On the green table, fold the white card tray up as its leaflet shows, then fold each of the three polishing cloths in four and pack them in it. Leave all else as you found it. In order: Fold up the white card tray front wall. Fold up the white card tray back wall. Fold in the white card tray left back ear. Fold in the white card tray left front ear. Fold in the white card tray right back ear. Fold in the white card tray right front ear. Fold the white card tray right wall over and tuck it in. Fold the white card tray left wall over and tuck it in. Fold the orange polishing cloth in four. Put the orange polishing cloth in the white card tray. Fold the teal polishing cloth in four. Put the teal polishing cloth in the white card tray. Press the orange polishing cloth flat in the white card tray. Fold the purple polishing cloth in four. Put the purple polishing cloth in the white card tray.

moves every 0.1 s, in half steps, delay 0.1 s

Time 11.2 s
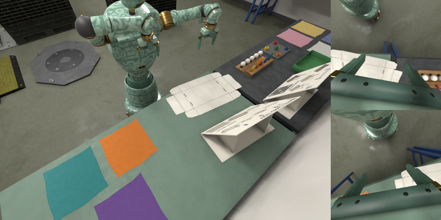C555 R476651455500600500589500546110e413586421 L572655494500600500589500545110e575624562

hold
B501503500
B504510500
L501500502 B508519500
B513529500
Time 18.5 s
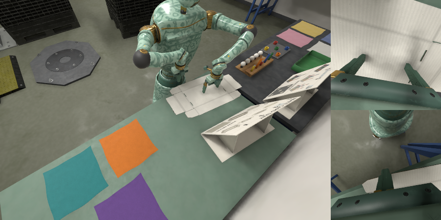C555 R527698451500600500589500545000e472619409 L583703435500600500589500545110e632623482

L501514502
hold
hold
L501512502
hold
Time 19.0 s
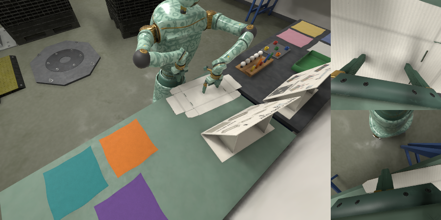C555 R527698451500600500589500545000e472619409 L583703435500600500589500545110e632624482

L501510502
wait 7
R502504499
R502508499
R501514497
R501518497
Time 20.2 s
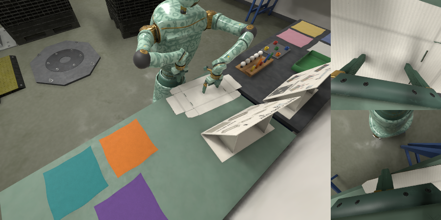C555 R527699451500600500589500546000e472620409 L583703435500600500589500545110e632624482

R501518497
R503516498
R502512496
R502508496
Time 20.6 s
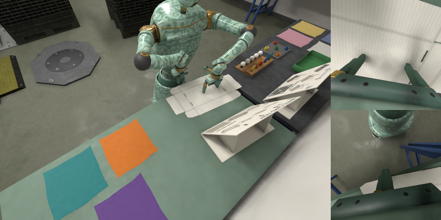C555 R527703450500600500589500546000e473623409 L583703435500600500589500545110e632624482

hold
hold
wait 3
R501500497
hold
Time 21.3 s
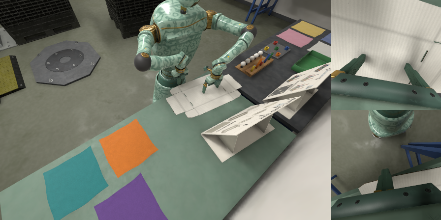C555 R527704450500600500589500546000e473624409 L583703435500600500589500545110e632624482

R501500497
hold
R503500498
hold
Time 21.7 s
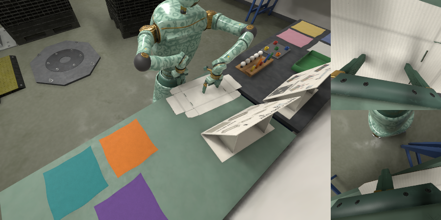C555 R527704449500600500589500545000e472624409 L583703435500600500589500545110e632624482

R501498497
R501498497
R501500497
L501512502
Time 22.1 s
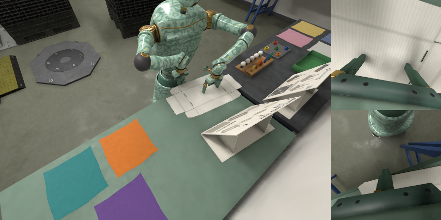C555 R528704449500600500589500546000e472623409 L583703435500600500589500545110e632624482

R501500497
R502500496
hold
hold
hold
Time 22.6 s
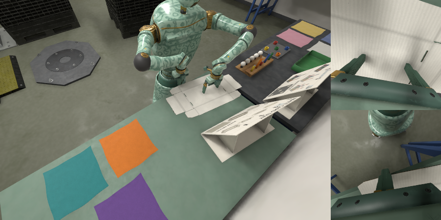C555 R528704448500600500589500545000e472624409 L583703435500600500589500545110e632624482

hold
R500504500
R500506500
R502506499
R502504499
hold
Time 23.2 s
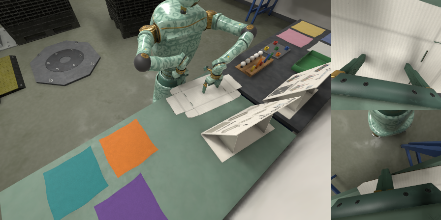C555 R528705448500600500589500546000e472624409 L583703435500600500589500545110e632624482

R502502499
hold
R501500497
hold
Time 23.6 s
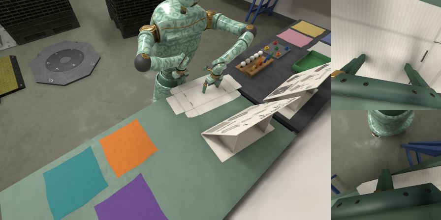C555 R528705448500600500589500546000e473625409 L583703435500600499589500545110e632624482

R502500496
hold
R500500500
hold
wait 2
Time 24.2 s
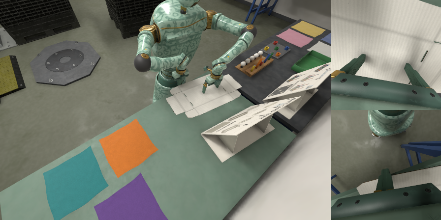C555 R528705448500600500589500546000e472625409 L583703435500600500589500545110e632624482

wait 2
R502500499
R502500496
hold
R502498496
R502494496
R502492496
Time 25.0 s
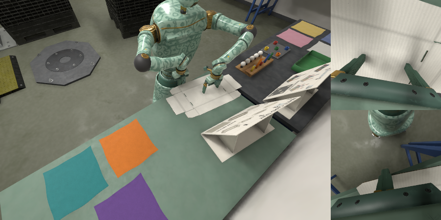C555 R528705448500600500589500546000e472625409 L583703435500600499589500545110e632624482

R502490496
R502490496 L499512503502500499500
R502488496
R502486496
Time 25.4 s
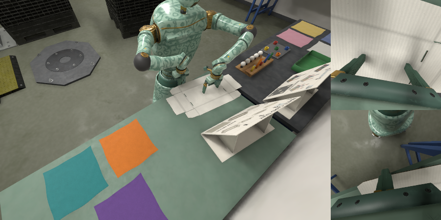C555 R528703448500600500589500546000e472623409 L583703435500600500589500545110e632624482

R503486493
R502486496
R503486493
R503484493
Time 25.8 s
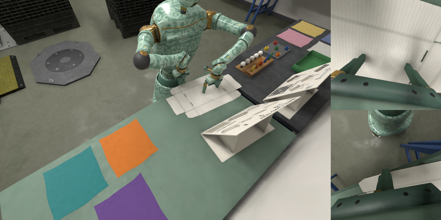C555 R529701447500600500589500545000e472621409 L583703435500600500589500545110e632624482

R505484492
R505484490
R505484490
R505484490
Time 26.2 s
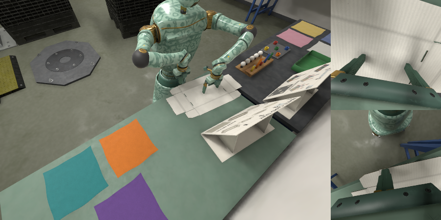C555 R530697445500600500589500545000e471618409 L583703435500600500589500545110e632624482

R505484490
R506486487
R506488487
R507490489
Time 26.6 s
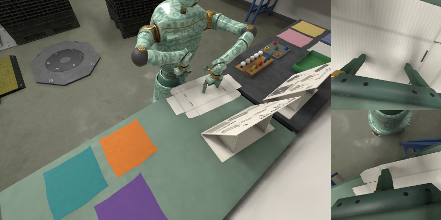C555 R531694443500600500589500546000e470616410 L583703435500600500589500545110e632624482

hold
hold
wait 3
R501502497
hold
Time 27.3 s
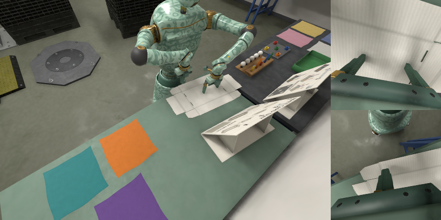C555 R532692441500600500589500545000e470615410 L583703435500600500589500545110e632624482

hold
hold
R499500498498496501510
R499500498497488502500
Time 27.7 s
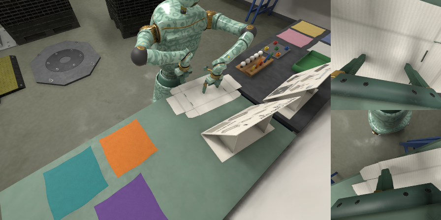C555 R532693441500600500589500546003e470615410 L583703435500600500589500545110e632624482

R499500498494482502500
R500502496492476503509
R500502496492472503500
R500502496492468503509
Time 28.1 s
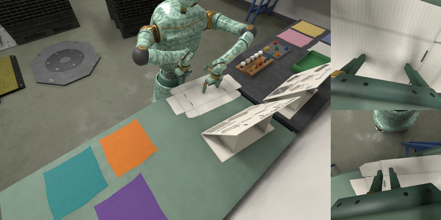C555 R532693440499600495581504558019e471615410 L583703435500600500589500545110e632624482

R498500494490466504500
R500502493490466504509
R501502494489468502500
R501502494489468502509
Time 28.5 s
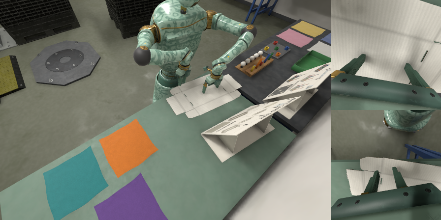C555 R532693439499599488564510576037e473615410 L583703435500600500589500545110e632624482

R500500496490468504500
R500500496490468504509
R501502494490466504500
R501502494490468504509
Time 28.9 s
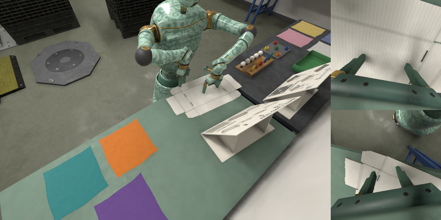C555 R532693438500598480543518589055e475616410 L583703435500600500589500545110e632624482

R501502494490468504500
R501500494489468502509e502512499
R501500494489468502500
R501500494490468504508
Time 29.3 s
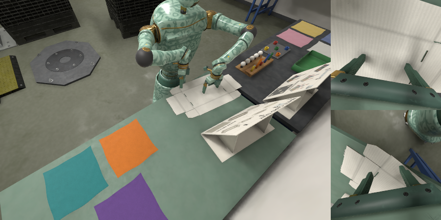C555 R532694437504596473520525595073e475617410 L583703435500600500589500545110e632624482

R502502496490468504500
R502502496490468504509
R502502496490468504500
R502500496489468502509
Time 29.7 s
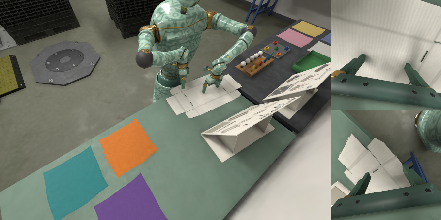C555 R532694436508594468496533594090e475619409 L583703435500600500589500545110e632624482

R501500494489468502500
R501502494490466504509
R502502496490468504500
R504504495492470503500
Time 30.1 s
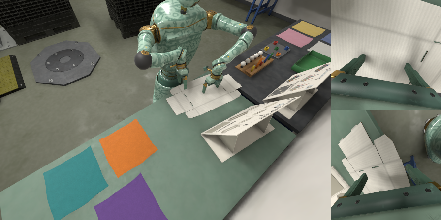C555 R533694435515592464472539588108e474621409 L583703435500600500589500545110e632624482

R504516495494478502500
R501528494496488500500
R501532494
R502528496500498500500
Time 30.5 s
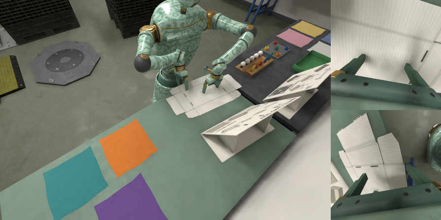C555 R533699434519591462460542581108e472625409 L583703435500600500589500545110e632624482

R502516496
hold
hold
hold
R502500496
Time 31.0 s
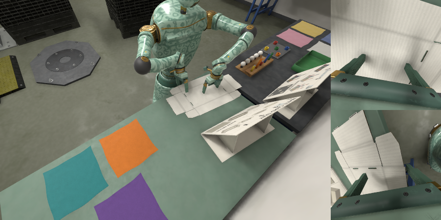C555 R534701433519591462459542581108e472629408 L583703435500600500589500545110e632624482

R503500493
R505498492
R505496492
hold
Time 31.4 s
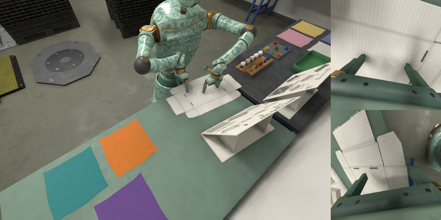C555 R534701432519591462459542581108e471629408 L583703435500600500589500545110e632624482

R502494496
R502492496
R504488495
R504486495
